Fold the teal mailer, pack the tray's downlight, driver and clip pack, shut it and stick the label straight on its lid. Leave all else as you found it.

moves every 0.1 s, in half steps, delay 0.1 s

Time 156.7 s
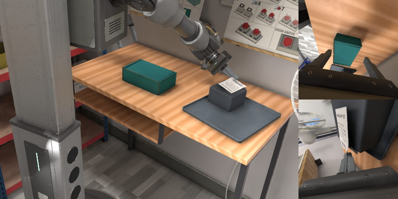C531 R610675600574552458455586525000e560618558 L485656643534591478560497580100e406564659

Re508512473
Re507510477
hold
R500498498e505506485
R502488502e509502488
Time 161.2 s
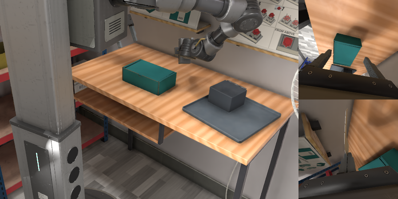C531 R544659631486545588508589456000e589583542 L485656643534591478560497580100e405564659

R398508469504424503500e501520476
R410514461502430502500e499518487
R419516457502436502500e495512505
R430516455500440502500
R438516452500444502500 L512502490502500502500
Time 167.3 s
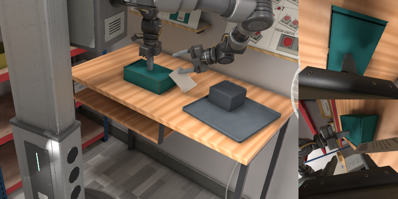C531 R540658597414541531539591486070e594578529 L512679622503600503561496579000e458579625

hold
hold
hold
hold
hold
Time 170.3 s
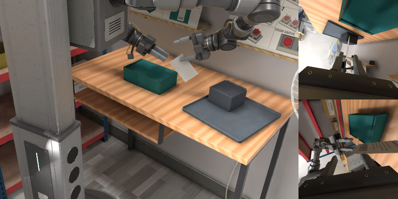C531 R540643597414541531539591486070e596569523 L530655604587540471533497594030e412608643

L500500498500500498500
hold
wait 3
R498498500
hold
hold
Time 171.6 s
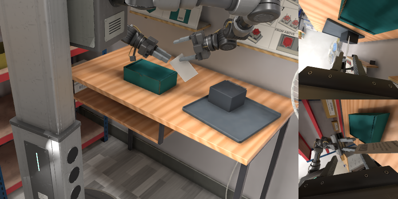C531 R540643597414541531539591486070e596569523 L533656603587538470533498594030e414610642

L527512489496502501500
L520510492
L511506496498500500500
hold
hold
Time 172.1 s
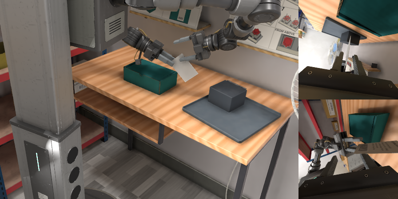C531 R540643597414541531539591486070e596569523 L539659601587538468534501594030e420612638

L498498500500500500496
hold
hold
L500500502500500500496
hold
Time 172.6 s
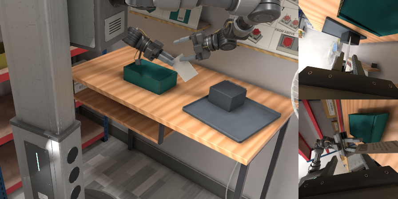C531 R540643597414541531539591486070e596569523 L539658601587538468534501594022e420612638

L500500500500500500496
hold
L500500500500500500496
hold
L500500500500500500496
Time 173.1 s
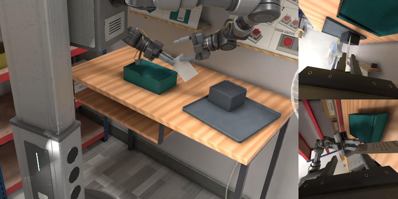C531 R540643597414541531539591486070e596569523 L539658601587538468534501594014e420612638

hold
L498500500500500500497
hold
L500500500500500500497
hold
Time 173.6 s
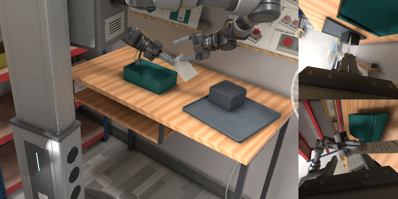C531 R540643597414541531539591486070e596569523 L539659601587538468534501594000e420612638

hold
hold
hold
R497500493
R494500489
R493500484
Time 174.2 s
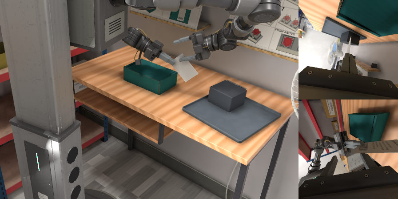C531 R539643597414541530539591486070e596569523 L539659601587538468534501594000e420612637

R495500483
R495500483
R495500487
R496500491
hold
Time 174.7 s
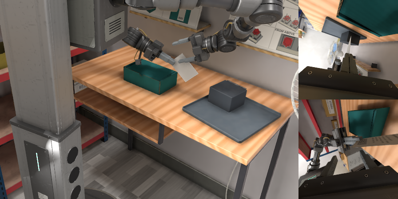C531 R538643593414541531539591486070e597569520 L539659601587538468534501594000e420612637

hold
hold
R514490491 L493494505e496490509
R530482482498502500500e504490472 L486486509504500499500
R540478484478510496500e503488464 L475474513524496493500
R537478491458520493500e503478474 L467466513545492489500
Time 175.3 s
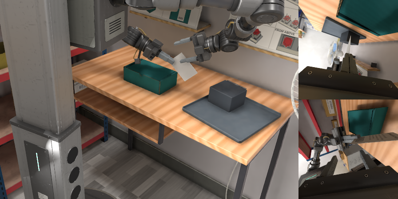C531 R541642591414541531539591485070e597567516 L537657602587538469534500594000e419610639

R524488511449530489500 L457466518560490488500
R512502531447534489500 L454470523563488491500
R497514542447536489500 L452484527562488495500
R491522543450538487500 L453494529562490497500e474500505
R484524538453540488500 L455506529561490501500e480508498
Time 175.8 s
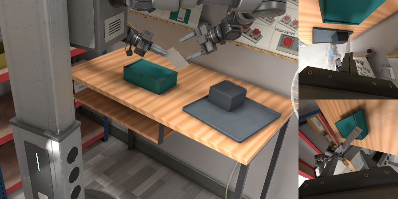C531 R546640595426560530536573442070e597563517 L527650607592540495525454585000e410608644

R479526534455542489504 L455512531563490503500e486518491
R475528530456544487500 L455518529562488507500e491528486
R475526532458546485507 L457520532562488509500e500532480
R473526529462548486500 L459522532561488513500e510534473
R473528529464550486505 L459524532560488517500e517536467
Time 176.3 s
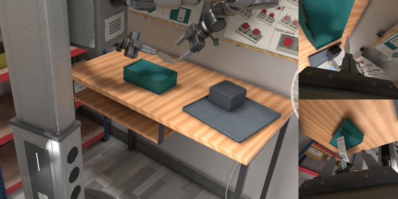C531 R541647603444579526514540409079e595562531 L516653614589538525521417551000e407612642

R474528527466550487500 L461524531552488515500e510542463
R473528529468552485506 L464526527542490513500e490552459
R472528529471554484500 L472538519527494508500e481548463
R472528529473556484505 L481550504
R472528529475556483500 L487558495
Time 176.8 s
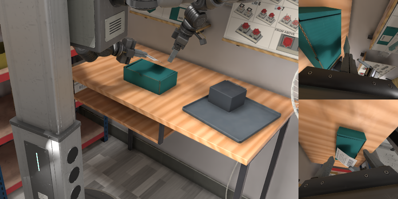C531 R534654611466592522474513404090e589562550 L506660621582535546530406518000e407622634

R473528529479554483505 L491556494
R473528529486544487500 L493550494
R474528527491530492500 L495538495e481528476
R477526524 L496522497e481520482
R479524522498504498500
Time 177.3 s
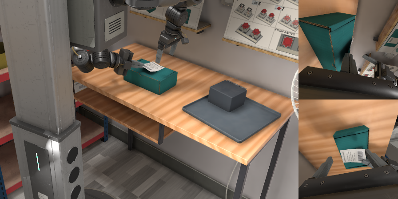C531 R528661618485597517439504421100e577565569 L504673620582534547529406517000e403629628

R485516515
R492508509
R497504504
hold
hold
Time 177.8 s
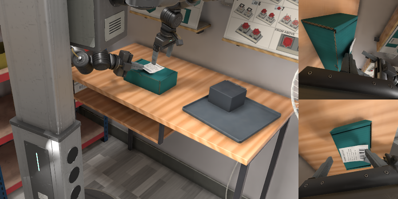C531 R524665622486598516437504422100e573568573 L504674620582534547529406517000e402631627

hold
R500498500500500500470 L498500500500498500500
R500502500498500500460 L496500499500496500500
R497512505495500495460 L495500497500496500500
R494524511490500488460 L495500497500496500500
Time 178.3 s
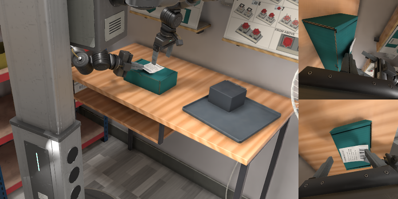C531 R524665622486598516437504422090e573568573 L503674620581534547529406517000e402631626

R492532517489498483460 L496500499
R492532519489498483467e442508551
R495526515489498485500
R498518512490500488500
R499512506494500491500
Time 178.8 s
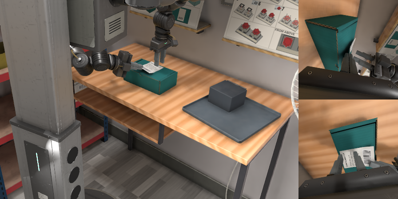C531 R523672625498600507439504421028e561570584 L503674620580534549529406518000e402632625

R498508502495500493500
hold
R500500500
hold
hold
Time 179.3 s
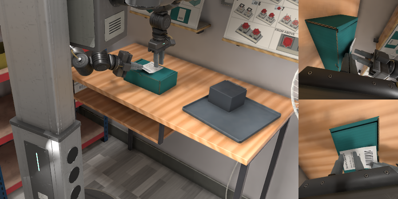C531 R522674626503600503439504421028e556571588 L503674620580534549529406518000e402632625

hold
R500510500
R500522502
R500530500
R500526500
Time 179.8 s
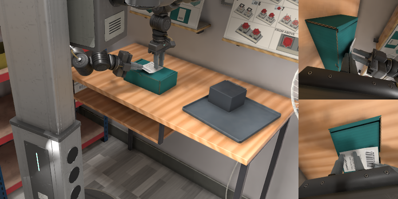C531 R522677626503600503439504421028e556572588 L503674620580534549529406518000e402632625

R500516500
R500508500
R495498505
R485486513
R459478532
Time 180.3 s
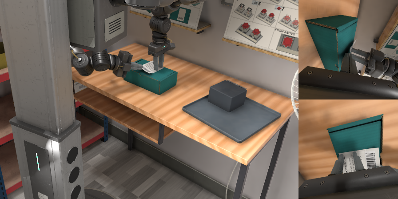C531 R522678627503600503439504421028e555574588 L503674620580534549529406518000e402632625

R442480545
R447496538
R469512522e466506515
R490524508e480510508
R500524502
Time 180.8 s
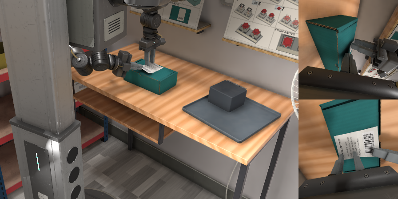C531 R512677634503600503439504421028e545574594 L502674620580534549529406518000e402632625

R502516498
R504512499 L502496500500500500500
R507500497
R512490492 L500496500
R524488483
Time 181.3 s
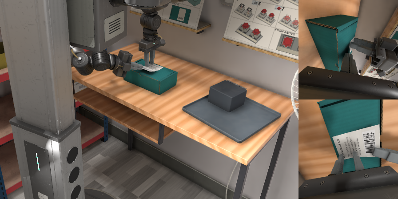C531 R512677634502600503439504421028e544575594 L503674620580535549529406518000e402632626

R532490476
R524498481
R515506489
R505516497
R502520500 L500500500500500500515
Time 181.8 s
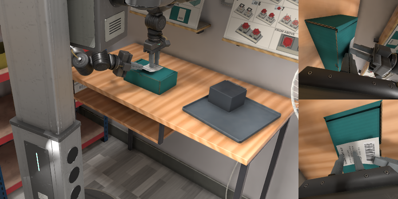C531 R517677630503600503439504421028e550573591 L503674620580534549529406518000e402632626

R500518500
hold
hold
hold
hold
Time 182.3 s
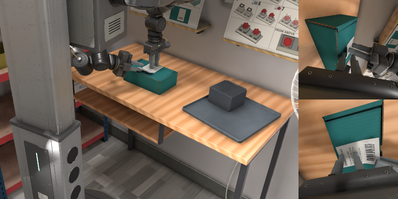C531 R517678630502600503439504421029e549575591 L503674619580534549529406518015e402632625

hold
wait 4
L495500497
L487500493
L478500489
L474498486e476514487
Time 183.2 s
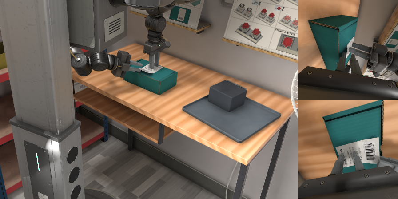C531 R517678630502600503439504421029e550575591 L501674618580534549529406518015e401632625

L475496484e471518484
L476496487e471518484
L485498493
hold
hold
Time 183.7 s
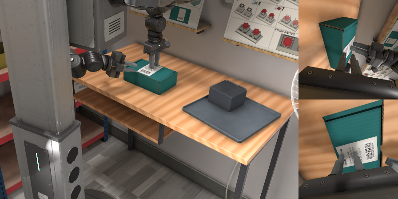C531 R517678630503600503439504421028e550575591 L495673615580534549529406518015e395636622

hold
hold
hold
L502502502
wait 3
R500510500502504500500 L471488512500500500511e459502502
R500510502502506500500 L442474525500500500523e426496511
R500510502500508498500 L425464535e417482528
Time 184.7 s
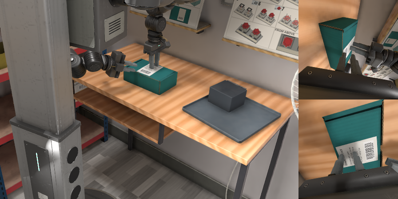C531 R517678630502600503439504421029e550575591 L494673616580534549529406518019e393636622

R500510502500508498500 L431464539500500500517e429472536
L445470538e444470533
L461476531
L477486520
L487492512
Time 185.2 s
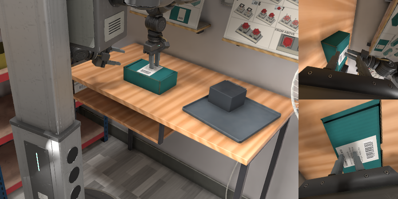C531 R517678630503600503435504424029e550575591 L478664624580534549530406518050e376630629

hold
hold
hold
R502496500500496500500
R507486495500490500500
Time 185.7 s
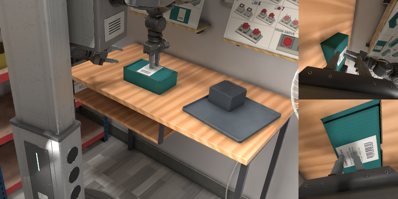C531 R517678630503600503435504424029e550575591 L476663625580534549529406518050e374629630

R521486486
R531496478502496500500
R526512481
R512520490
R500516498
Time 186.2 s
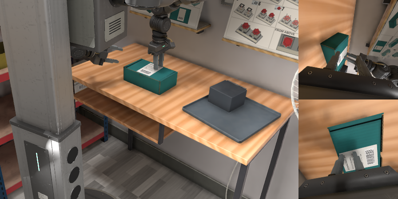C531 R522678627502600504439504421028e555574588 L477663625580534549529406518050e374629630

hold
R493496494
R487484485500500500500
R473484464e507486497
R460494445e502492500
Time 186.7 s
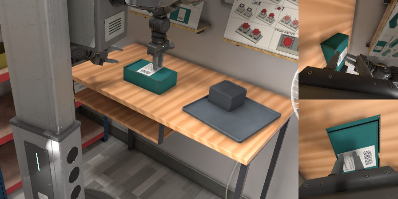C531 R521677625502600503439504421028e556574587 L477664626580534549529406518050e374629630

R462504447e500502500
R473508464e498512500
R488514481
R497522493
hold
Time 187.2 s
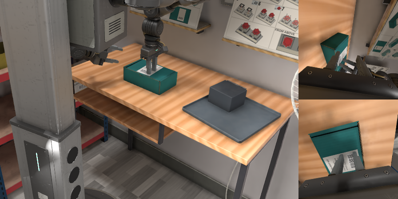C531 R514678615503600503439504421028e556575587 L477663625580534549529406518050e374629630

R498506500
R496496501
R491484506
R478486518
R464496525
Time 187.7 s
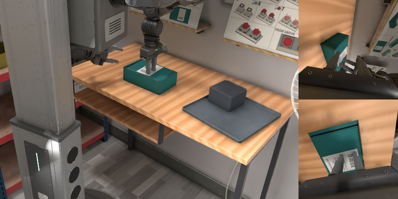C531 R513677616502600503439504421028e555575587 L477663625580534549529406518050e374629630

R472512519
R488520508
R502518500
R502506500
R500496502
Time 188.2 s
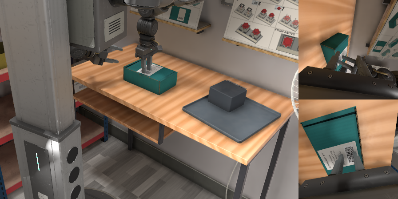C531 R508679619502600503439504421028e551576590 L476663625580534549529406518050e374629630

R493484505
R478484518
R464496523
R472512519
R488520508
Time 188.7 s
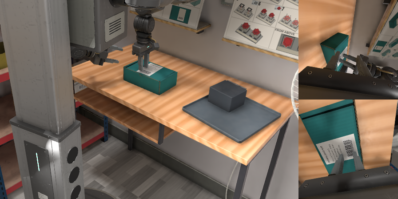C531 R503677622502600503439504421028e547576592 L477663625580534549529406518050e374629630

R500516502e491508502
R502506500e495496503
R507496506
R513484517
R529480539
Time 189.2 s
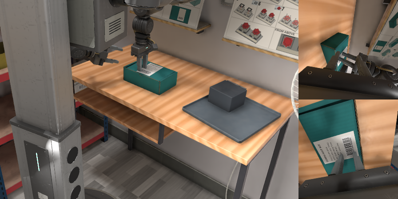C531 R504678623502600503439504421028e545576594 L476663625580534549529406518050e374629630

R540486553
R537498549
R525506536
R512516519
R505520507
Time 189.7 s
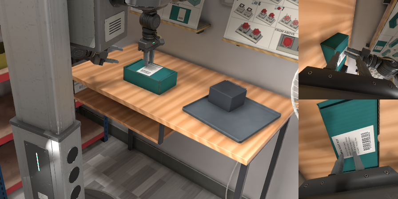C531 R511677634502600503439504421028e544574594 L477663625580534549529406518050e374629630

R500516500
hold
hold
hold
R500496500
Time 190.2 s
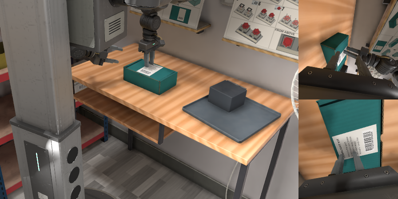C531 R511678634502600503439504421028e543576594 L476663625580534549529406518050e374629630

R502478498502500500514
R510446492507500508500
R519422477511500515528e579444463
R540426455514500519500
R559448433514500519523
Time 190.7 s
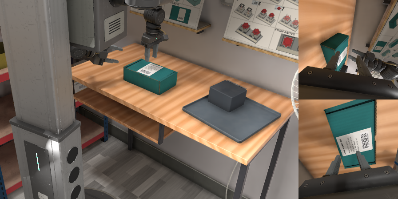C531 R514667632496600508439504421055e552569591 L476663626580534549529406518050e374629630

R572464421514500519500
R569472423514500519515
R567476426514500521500
R559478431512500521515e584494372
R549480443512500519500e563494386 L498500500
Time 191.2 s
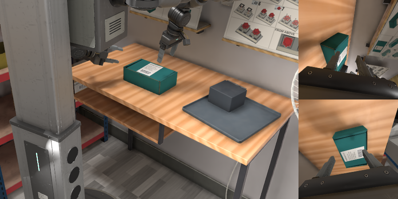C531 R531659613480596521438504422092e581565563 L477663625580534549529406518050e374629630

R538484455511500515500e545504403
R524492472508500510500e529510430
R513496484505500507500e514506460
Re505500485
hold
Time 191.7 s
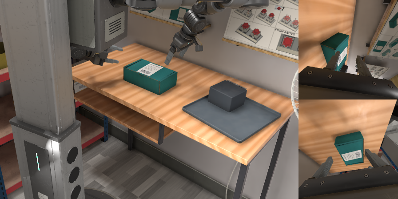C531 R538656605470591528438503422100e592566542 L477663625580534549529406518050e374629630

R502500500
hold
hold
R500500500
L500496500500500500513
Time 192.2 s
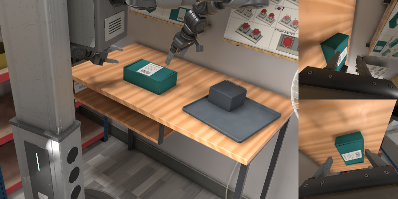C531 R538656605470591528438503422100e592565541 L476663625580534549529406518050e374629630

L503478496e495506495
L507458495500500500526e490510488
L508446493
L508446493500500500514
L508452493e504512489
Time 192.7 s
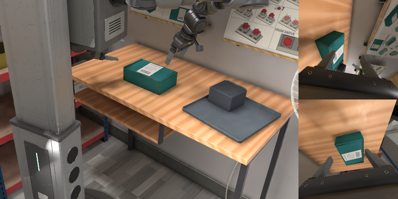C531 R538656605470591528438503422100e592565541 L478655624580535549530406518083e373630628

L507460495e498516481
L505476497e495514483
L500490498500500498500e498506491
hold
hold
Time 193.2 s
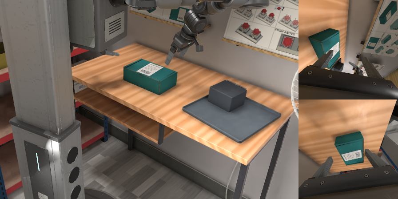C531 R538656605470591528438503422100e592565541 L479648623580534549529406518090e373633626

hold
hold
L500500500
hold
hold
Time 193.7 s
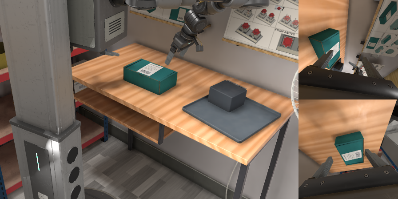C531 R538656605470591528438503422100e592565541 L479648623580534549529406518090e373633626

hold
hold
hold
hold
hold
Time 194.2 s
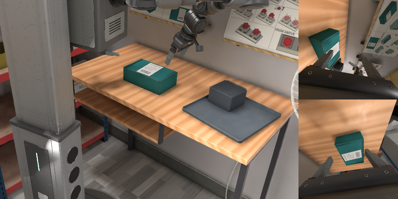C531 R538656605470591528438503422100e592565541 L479649624580534549529406518090e373633626

done
